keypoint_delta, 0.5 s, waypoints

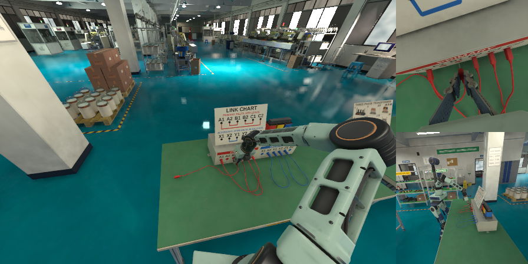R 253 685 566, -5 96 28, 98 0 17, 12. Base. Camera 752, 0 61 79, 100 0 0

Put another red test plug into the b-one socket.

R496500519511500504488500499 B500500500
